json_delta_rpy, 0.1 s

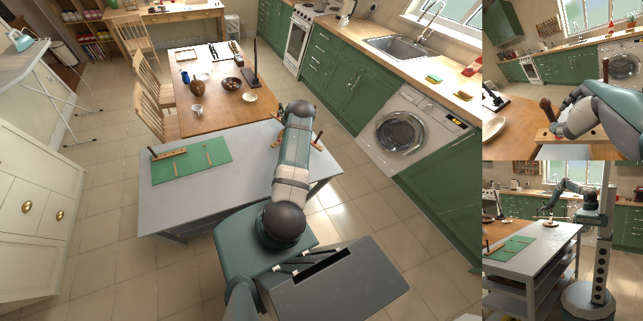R 715 -444 173, 82 9 -56, 9 -100 -3, 17, tips 15 24 124, 15 70 125, 7 44 72. Base. Head -22 57. Camera 5 146 907, 50 -21 -84, -38 -93 0

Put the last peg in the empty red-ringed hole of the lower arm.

{"arm": {"position": {"x": -6.8, "y": -0.7, "z": 2.8}, "rotation": {"roll": 0.0, "pitch": 0.0, "yaw": -0.4}, "grip": 0.19, "middle": {"middle_x": -0.5, "middle_y": -0.1, "middle_z": 1.0}}}
